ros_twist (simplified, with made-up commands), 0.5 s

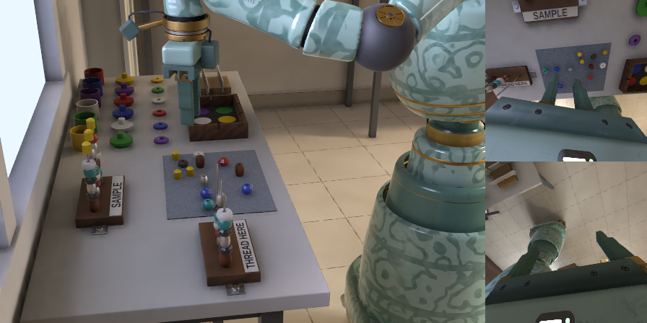R 334 -307 277, 0 0 -100, 0 -100 0, 110. L 562 378 137, 0 0 -100, -20 -98 0, 28. Camera 501 1329 520, -2 -90 -44, -100 2 -1

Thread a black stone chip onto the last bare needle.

right_twist: {linear: {x: 0.000, y: 0.000, z: 0.000}, angular: {x: 0.00, y: 0.00, z: 0.00}}
right_gripper: {position: 0.110}
left_twist: {linear: {x: 0.037, y: -0.139, z: -0.149}, angular: {x: 0.01, y: 0.00, z: -0.22}}
left_gripper: {position: 0.028}
